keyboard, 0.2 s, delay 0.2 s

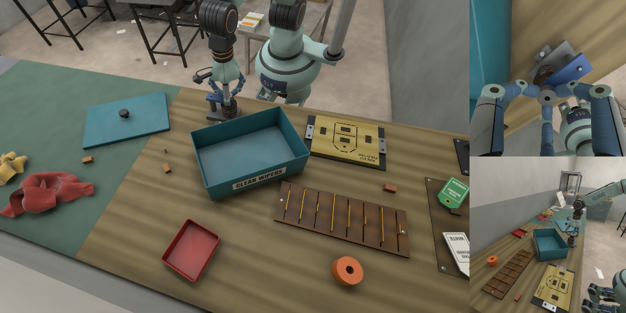R -55 523 574, 0 100 0, -3 0 100, 25, tips 0 -21 132, 17 10 132, -18 9 132. Base. Camera 619, -5 84 54, 100 6 0

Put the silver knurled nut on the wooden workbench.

> q22 x15 thumb 0 1 0 index -1 -1 -1 middle 2 0 -1
